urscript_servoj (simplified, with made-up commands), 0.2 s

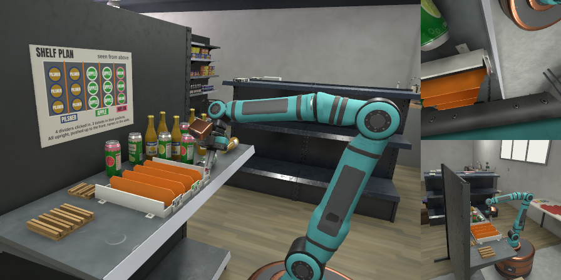R joints 8 -18 118 28 84 -100, 468 47 71, 2 47 -88, -100 4 0, 2. Base. Camera 98 1011 460, 34 -90 -26, -93 -36 4
servoj([0.1417, -0.3164, 2.0607, 0.4888, 1.4642, -1.7398])
rq_move(250)
set_base([0.000, 0.000, 0.0000])

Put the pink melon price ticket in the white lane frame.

servoj([0.1431, -0.3125, 2.0687, 0.4891, 1.4545, -1.7467])
rq_move(255)
